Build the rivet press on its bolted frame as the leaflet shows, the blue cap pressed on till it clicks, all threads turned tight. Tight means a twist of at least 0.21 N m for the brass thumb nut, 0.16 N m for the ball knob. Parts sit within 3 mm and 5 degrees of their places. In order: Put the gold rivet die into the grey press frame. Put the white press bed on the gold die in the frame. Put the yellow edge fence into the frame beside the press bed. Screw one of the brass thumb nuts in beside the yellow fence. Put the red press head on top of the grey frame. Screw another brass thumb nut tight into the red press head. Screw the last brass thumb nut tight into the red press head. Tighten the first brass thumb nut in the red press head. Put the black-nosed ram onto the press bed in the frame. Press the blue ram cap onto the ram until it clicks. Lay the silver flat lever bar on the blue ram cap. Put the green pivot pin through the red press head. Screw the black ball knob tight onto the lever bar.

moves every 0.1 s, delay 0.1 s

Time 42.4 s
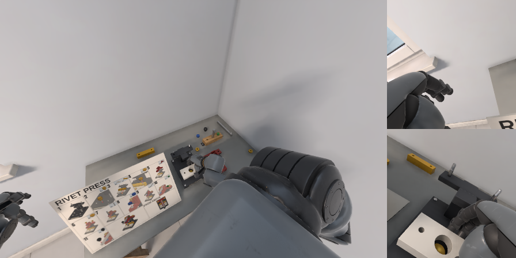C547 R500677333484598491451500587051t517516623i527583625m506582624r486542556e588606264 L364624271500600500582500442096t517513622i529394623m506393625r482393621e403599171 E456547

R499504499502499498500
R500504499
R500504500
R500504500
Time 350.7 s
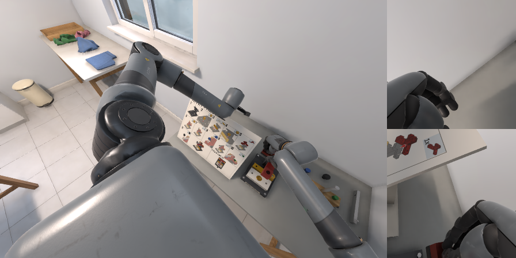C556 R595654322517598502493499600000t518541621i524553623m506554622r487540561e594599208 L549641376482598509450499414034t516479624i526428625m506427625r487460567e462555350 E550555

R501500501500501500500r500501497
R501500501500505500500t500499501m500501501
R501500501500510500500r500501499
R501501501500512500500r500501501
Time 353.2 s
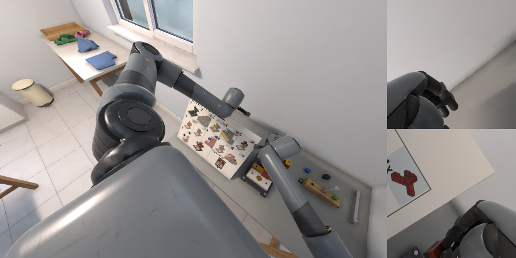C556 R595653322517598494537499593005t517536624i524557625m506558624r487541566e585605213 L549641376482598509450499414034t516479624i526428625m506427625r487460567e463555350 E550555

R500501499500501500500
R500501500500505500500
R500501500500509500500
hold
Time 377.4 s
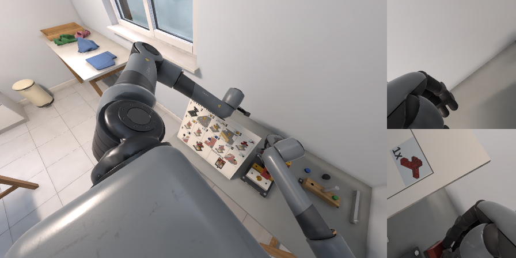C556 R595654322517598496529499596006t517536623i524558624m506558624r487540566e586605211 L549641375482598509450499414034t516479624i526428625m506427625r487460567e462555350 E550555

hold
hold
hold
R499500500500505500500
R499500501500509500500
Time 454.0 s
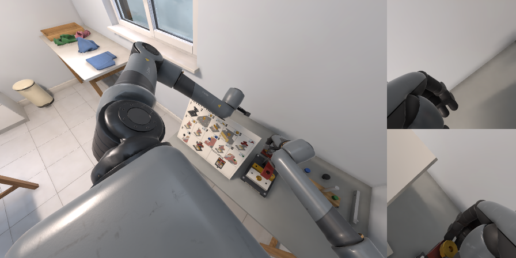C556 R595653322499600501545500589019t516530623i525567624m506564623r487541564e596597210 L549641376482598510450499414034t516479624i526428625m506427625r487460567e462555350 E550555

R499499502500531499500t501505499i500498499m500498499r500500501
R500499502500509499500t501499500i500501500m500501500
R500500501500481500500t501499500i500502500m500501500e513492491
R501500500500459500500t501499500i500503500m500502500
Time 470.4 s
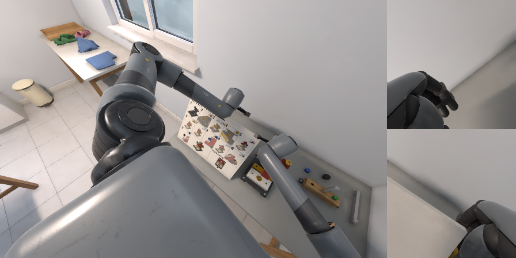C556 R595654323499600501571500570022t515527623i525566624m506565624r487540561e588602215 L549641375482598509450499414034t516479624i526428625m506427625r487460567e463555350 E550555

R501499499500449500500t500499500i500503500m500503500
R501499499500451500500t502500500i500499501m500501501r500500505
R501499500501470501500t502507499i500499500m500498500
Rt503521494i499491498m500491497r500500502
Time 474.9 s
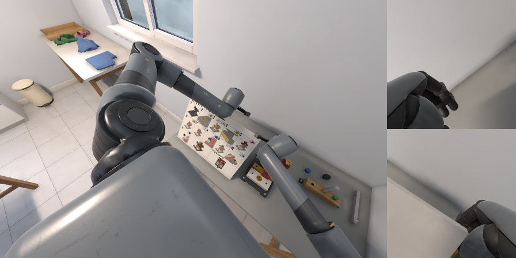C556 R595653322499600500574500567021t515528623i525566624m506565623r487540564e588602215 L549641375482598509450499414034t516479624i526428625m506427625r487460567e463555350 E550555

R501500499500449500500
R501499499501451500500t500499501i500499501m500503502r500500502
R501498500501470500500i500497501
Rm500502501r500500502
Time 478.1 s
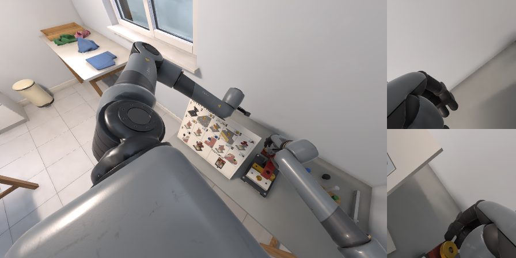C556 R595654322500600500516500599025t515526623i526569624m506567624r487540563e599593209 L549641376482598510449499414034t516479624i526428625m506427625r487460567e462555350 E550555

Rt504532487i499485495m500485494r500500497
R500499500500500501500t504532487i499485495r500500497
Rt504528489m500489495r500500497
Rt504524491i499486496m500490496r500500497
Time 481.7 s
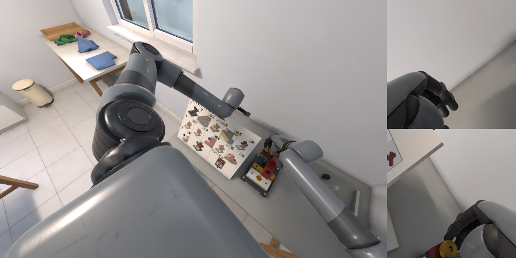C556 R595654322499600500520500598018t514531623i525566624m506564623r487540563e598594209 L549641376482598510450499414034t516479624i526428625m506427625r487460567e462555350 E550555

R499499502501549499500t506514496i499493498m500496499
R499499501501532499500t505505499i500498499m500499499r500500501
R498499501500510499500t504499500i500501500m500501500r500500502
R497499502500481500500t504498500i500502500m500503500
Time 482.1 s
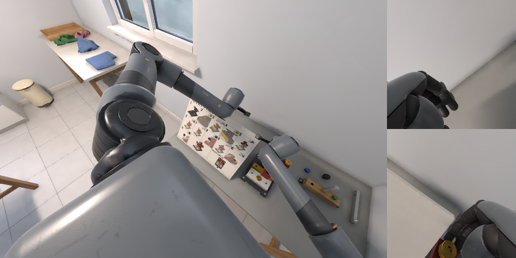C556 R596654322499600501574500568016t509531622i525566624m506562623r487540560e588602215 L549641376482598509450499414034t516479624i526428625m506427625r487460567e462555350 E550555

R498499502500459500500t504498500i500502500m500504500e525482483
R499499501500449500500t502499500i500503500m500504500
R500499499500452500500t505500501i500498500m500503501r500500505
R501499499501471501500t505506500m500499501r500500504
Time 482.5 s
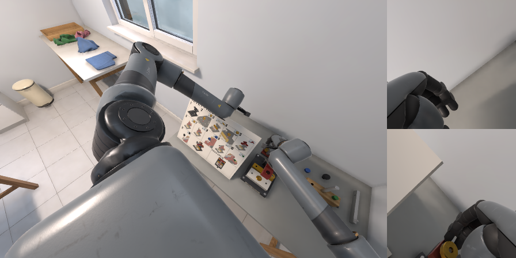C556 R595654323500600500533500594024t512527623i525568624m506566623r487540562e596596210 L549641376482598510450499414034t516479624i526428625m506427625r487460567e462555350 E550555

R501499500501490501500t505520495i499490498m500492498r500500501
Rt505533487i499485495m500485494r500500497
R500500500500504500500t505533486i499485495m500487494
R499500501499522500500t505530488m500488495r500500497
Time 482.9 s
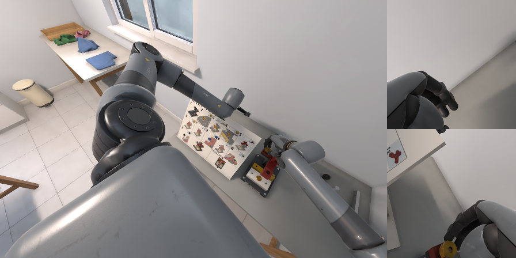C556 R595654322499600501507499600019t515530623i525566624m506564623r487540564e600591209 L549641376482598509450499414034t516479624i526428625m506427625r487460567e462555350 E550555

R499500502499541500500t505526490i499487496m500489496r500500497
R500500502500550500500t506523492i499488497m500490497e472526514
R500500501501549500500t507517495i499493498m500494498
R499500502501532499500t504505499i500498499m500499499r500500501
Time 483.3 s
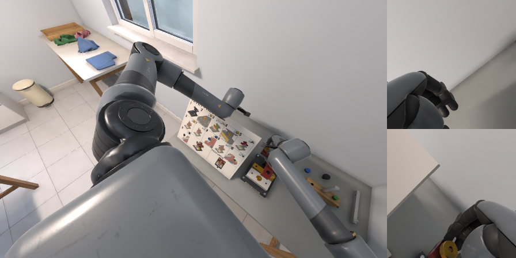C556 R595654322499600500553501585017t510531622i525565624m506563623r487540561e592599212 L549641376482598510450499414034t516479624i526428625m506427625r487460567e462555350 E550555

R499500502500510499500t503499501i500501500m500502500
R498499502500482500500t503498501i500501500m500504501
R498499501500460500500t503498500i500502500m500504501r500500501e525482483
R499500501500450500500t503498500i500502500m500504500
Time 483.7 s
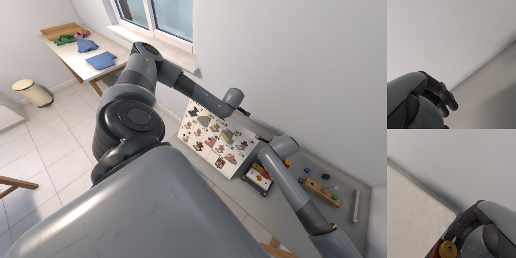C556 R595654323499600501566500576021t509528623i525567624m506565623r487540561e590602213 L549641375482598509449499414034t516479624i526428625m506427625r487460567e462555350 E550555

R501499500500451500500t503495500i500504500m500505500r500500501 L499500500
R502499499501470500500t504494500m500506500r500500503 L500500500
Rt504495500m500503501r500500503
R500500499500498501500t503498500r500500503
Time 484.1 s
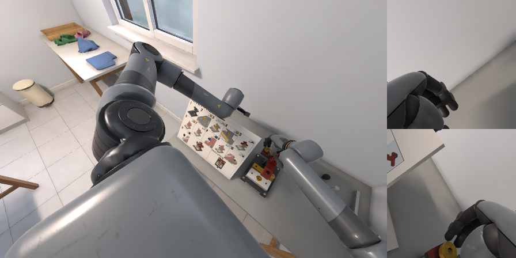C556 R595654323500600501508499600030t513524623i526570624m506570623r487540563e600591209 L549642376482598509450499414034t516479624i526428625m506427625r487460567e462555350 E550555

Rt502500501r500500502
hold
Rt501502500i500499500m500498500r500500501
R500502499499499500500t501506499i500498500
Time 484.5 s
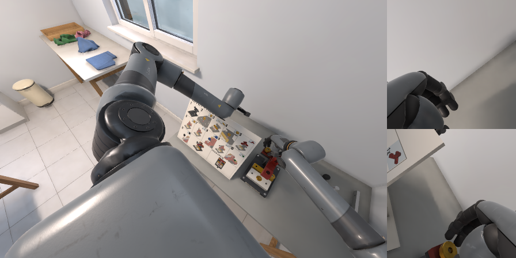C556 R595654322499600501507499600033t517522624i526571624m506571624r487540566e601591209 L549641376482598509450499414034t516479624i526428625m506427625r487460567e462555350 E550555

R499503498t500503500i500499500
R499502499500499500500t500507500i499495500m500494500
Rt500509500i499490500m500489500
Rt500510500i499490500m500489500
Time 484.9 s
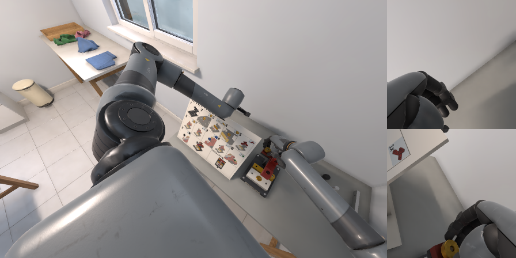C556 R595655322499600501505499600024t517527623i525568624m506567624r487540566e601591209 L549642375482598509450499414034t516479624i526428625m506427625r487460567e463555350 E550555

Rt500504499i500498499m500498499
Rt502519493i499493497m500493496r500500498
Rt504533485i499486494m500487492r500500497
Rt505535484i499483494m500484492
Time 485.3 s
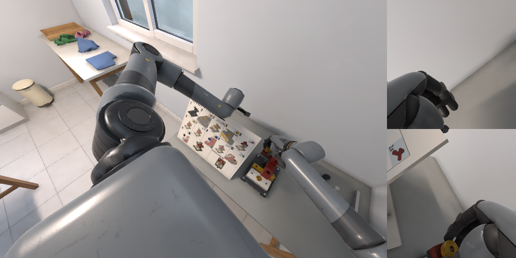C556 R595655322499600501505499600019t517530623i525566624m506565624r487540566e601591209 L549642375482598509450499414034t516479624i526428625m506427625r487460567e463555350 E550555

Rt505535484i498480493m500482491r500500497
Rm500482492r500500497
hold
Rr500500497
hold
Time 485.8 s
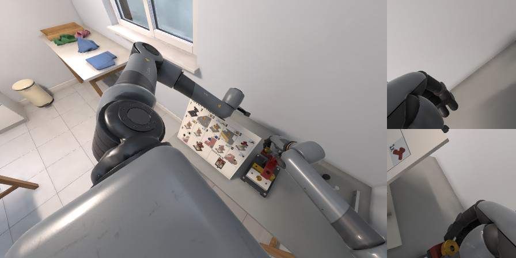C556 R595655322499600501505499600018t517531623i525566624m506565624r487540560e601591209 L549641375482598509450499414034t516479624i526428625m506427625r487460567e463555350 E550555

R500500500500501500500
R500500500500506500500r500501498
R500500500500510500500
R500500500500513500500
R500500500500514500500i499482494r500501498
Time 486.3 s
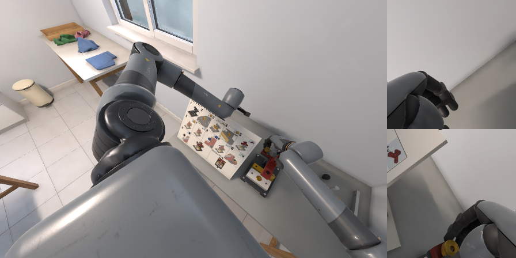C556 R595655322499600501513499599018t515531623i525565624m506565624r487541558e599592209 L549641375482598509450499414034t516479624i526428625m506427625r487460567e463555350 E550555

R500500500500514500500
R501500500499513499500
R501500500499514499500e495505503
R501500499500513500500t512535484m500480491r500501500
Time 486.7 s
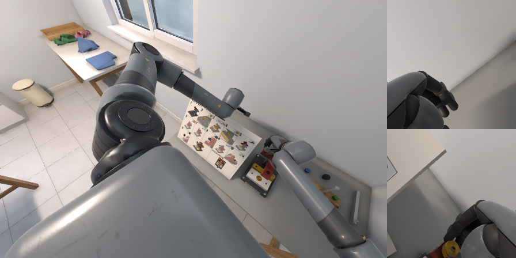C556 R595654322499600501532500595018t511531623i525564624m506566624r487542556e596597209 L549641375482598509450499414034t516479624i526428625m506427625r487460567e463555350 E550555

R502500499500508500500
R502500499500504500500
Rt515535484
hold
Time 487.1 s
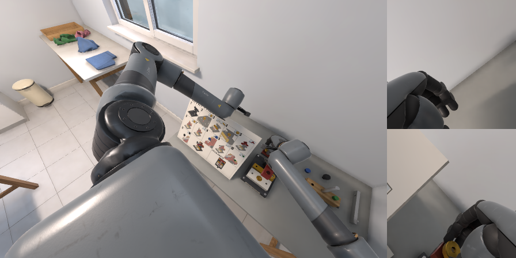C556 R595654322499600501543500590018t510531622i525564624m506566624r486543556e595598210 L549641375482598509450499414034t516479624i526428625m506427625r487460567e463555350 E550555

Rt516536483
R502500499499506500500
R501500499499511500500
R499500500500512500500
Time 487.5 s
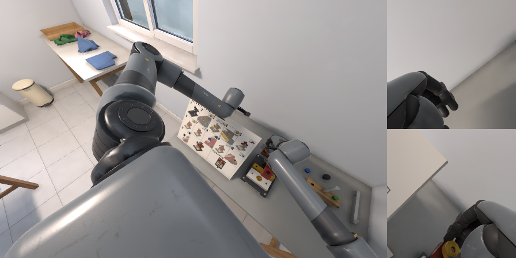C556 R595654322499600501545500589018t512531623i525565624m506564624r486543556e594598210 L549641375482598509450499414034t516479624i526428625m506427625r487460567e463555350 E550555

R498500501500511500500t514536483i498480493m500485493
R498500501500508500500
R497500501 L498500500
hold
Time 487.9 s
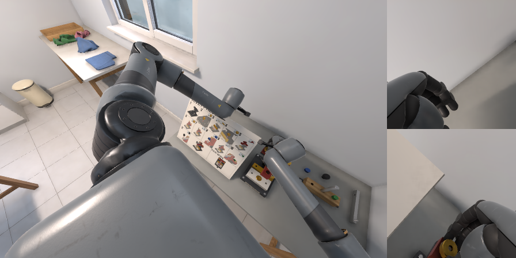C556 R595654322499600501558500582017t513531623i525566624m506562623r486543556e592600211 L549641376482598509450499414034t516479624i526428625m506427625r487460567e462555350 E550555

hold
Rt512528489i499485495m500489495
Rt504510498i499495499m500496499
Rt500499500i500501500m500501500 L500500501
Rt500499500i500501500m500501500
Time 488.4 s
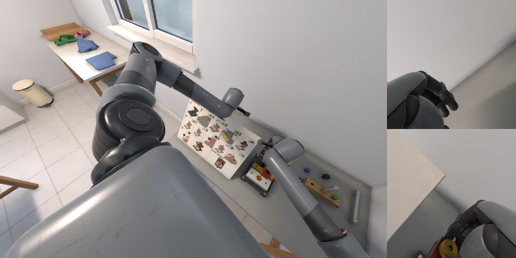C556 R595654322499600501558500581018t513530623i525566625m506562624r486543556e591600212 L549641376482598510450499414034t516479624i526428625m506427625r487460567e462555350 E550555

R498501500t501499500i500502500m500501500 L501500500
R498501500t502499500i500503500m500502500
Rt502494500i501506500m500505500r500499502
Rt504491500i501507500m500509500r500499505
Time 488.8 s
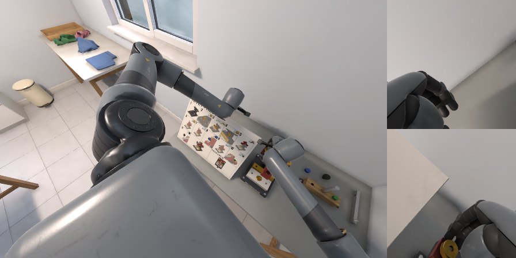C556 R595654322499600501559500581023t512528623i525569625m506565624r486543556e591600212 L549641376482598509450499414034t516479624i526428625m506427625r487460567e462555350 E550555

Rt503493500i500504500m500509500r500497507
Rt503497500i500499500m500508500r500498507
Rt501501500m500501500r500499505
Rm500498500r500500503
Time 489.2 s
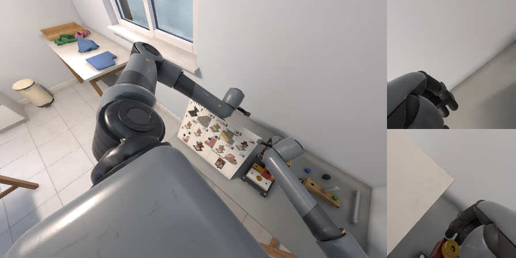C556 R595654322499600501559500581038t516520623i526574625m506575624r487540563e591601212 L549641375482598509450499414034t516479624i526428625m506427625r487460567e463555350 E550555

Rr500500502
hold
hold
R500496500
R500493500
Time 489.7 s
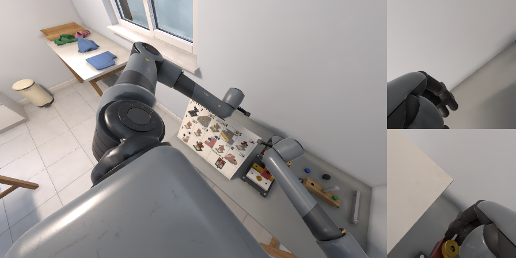C556 R595654322499600501559500581035t516521623i526572625m506573624r487540567e591600212 L549641376482598509450499414034t516479624i526428625m506427625r487460567e463555350 E550555

R500492500
R500492499
R500488499
R500483500500499500500
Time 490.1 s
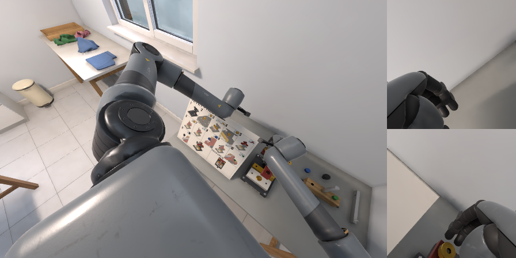C556 R595651322499600501559500581035t516522623i526572625m506573624r487540567e592600212 L549641376482598509450499414034t516479624i526428625m506427625r487460567e462555350 E550555

R502476499500498500500
R504471496500496500500
R513471488500494500500
R523476480499493500500e519485478
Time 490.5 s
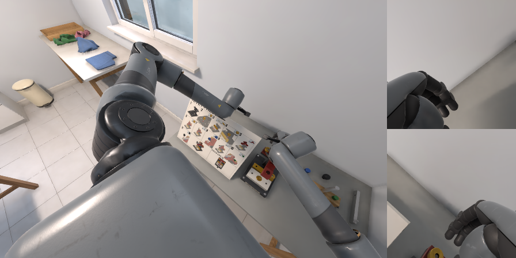C556 R596641321499600501556500583035t516522623i526572625m506573624r487540567e595597210 L549641375482598509450499414034t516479624i526428625m506427625r487460567e463555350 E550555

R530494474500491500500e517487470
R532512472500491501500 L500499499
R529520475500493501500
R523520480500494500500
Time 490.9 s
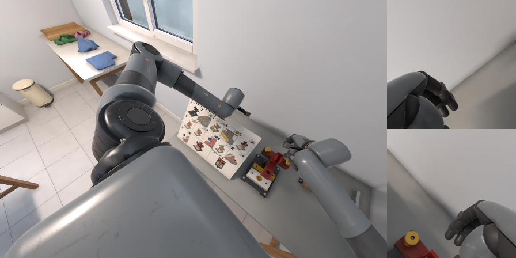C556 R607638311499600501545500589035t516522623i526572625m506573624r487540567e601592199 L549641375482598509449499414034t516479624i526428625m506427625r487460567e462555350 E550555

R514519487
R507516493500498500500
R503509497
hold
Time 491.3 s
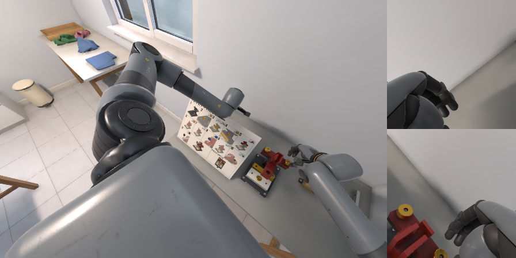C556 R614646305499600501540500592035t516522623i526572625m506573624r487540567e601593192 L549641375482598509450499414034t516479624i526428625m506427625r487460567e462555350 E550555

R500501500
hold
hold
R499504500
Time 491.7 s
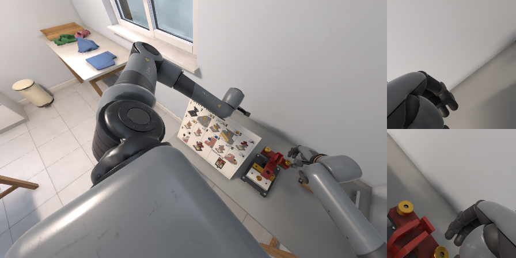C556 R615647305499600501539500592035t516522623i526572625m506573624r487540567e601593192 L549641375482598509450499414034t516479624i526428625m506427625r487460567e462555350 E550555

R499509500
R499511500
R500510500
R501508500
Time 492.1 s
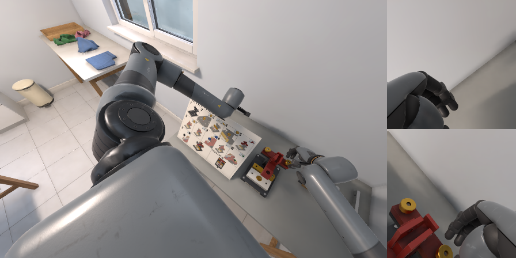C556 R614650305499600501539500592035t516522623i526572625m506573624r487540567e600594192 L549641375482598509450499414034t516479624i526428625m506427625r487460567e462555350 E550555

R500505500
R500504500
R500503500
R500502500 L500500500
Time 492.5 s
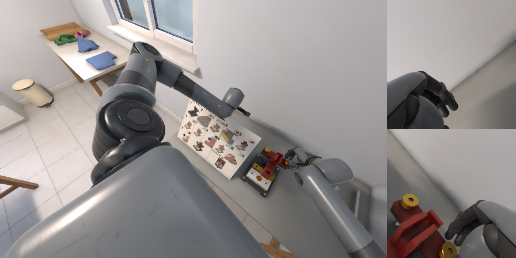C556 R614653305499600501539500592035t516522623i526572625m506573624r487540567e600595193 L549641375482598509450499414034t516479624i526428625m506427625r487460567e462555350 E550555

hold
hold
hold
R500500500499480500500m500501500
